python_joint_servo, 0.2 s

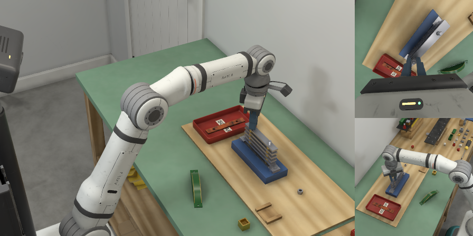R joints -6 25 70 0 85 -129, 634 62 129, 0 -1 -100, -71 -70 1, 13. Torso joints 294. Base. Camera -149 -980 1154, 36 70 -62, 89 -46 -1
arm.servo_j([-0.109, 0.443, 1.220, -0.006, 1.480, -2.243])
arm.gripper.move(0.013)
torso.move(0.294)
base.move(0.000, 0.000, 0.000)

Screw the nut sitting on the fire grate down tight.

arm.servo_j([-0.110, 0.443, 1.219, -0.004, 1.484, -1.771])
arm.gripper.move(0.000)
